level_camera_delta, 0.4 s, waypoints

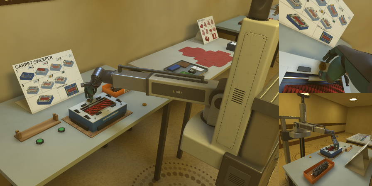R -239 825 1414, -1 100 0, -47 -1 88, 37, tips 15 21 122, 24 73 122, 6 73 123, -9 31 77, -18 31 69. Base. Camera 912, 4 48 88, 100 -8 0

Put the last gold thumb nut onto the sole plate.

R500484500500500500501t500499500i499500500m500500500r500501500l500500501 B500500500
